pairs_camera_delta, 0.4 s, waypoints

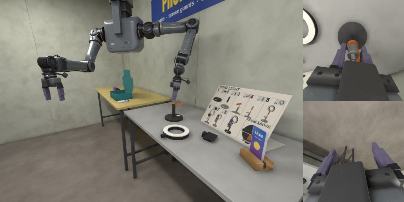R -580 -16 827, 3 97 25, -97 -4 25, 94. L 172 -26 1054, -14 95 26, 7 -26 96, 40. Base. Camera 417, -3 -97 -25

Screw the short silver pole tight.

R: position x=+0 y=+0 z=+0 | L: position x=+0 y=-2 z=-2 rotation rx=+0.6 ry=-24.6 rz=-16.9 | base forward=+0 left=+0 turn_left=+0.0
